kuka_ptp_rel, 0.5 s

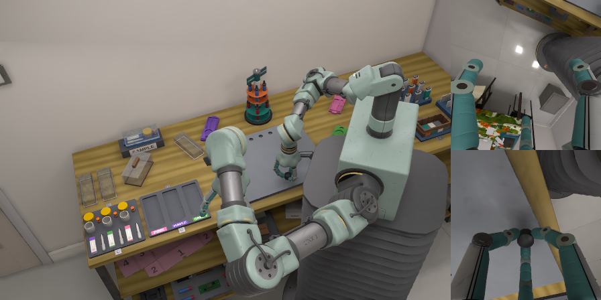R joints 57 44 -90 132 91 -108 47, 317 -171 58, 0 0 -100, 24 97 0, 22, tips 0 -19 146, 16 9 146, -17 9 146. L joints 129 61 -91 120 -110 139 -79, 338 303 463, 0 0 -100, 0 -100 0, 142, tips 0 82 147, 71 -41 147, -71 -41 147. Torso joints 427. Base. Camera 30 933 1429, 30 -61 -73, -93 -36 -8

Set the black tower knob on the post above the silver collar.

R: PTP_REL {A1 7.72, A2 11.20, A3 6.76, A4 -3.75, A5 12.41, A6 0.99, A7 -34.42}
R: GRIP(7.3)
R: SET_thumb({thumb_x 0.0, thumb_y 1.8, thumb_z -0.2})
R: SET_index({index_x -1.0, index_y 0.0, index_z -1.0})
R: SET_middle({middle_x 1.9, middle_y -0.1, middle_z -1.0})
